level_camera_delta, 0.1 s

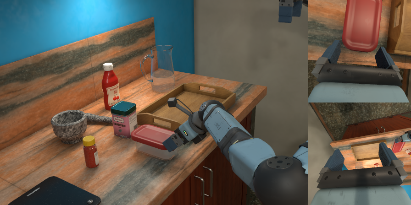R 426 229 1124, 0 100 0, -58 0 -81, 94. L 41 568 960, -58 70 42, 59 0 81, 94. Camera 647, -3 41 91, 100 6 0

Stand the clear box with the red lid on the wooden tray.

R500500500 L494533505
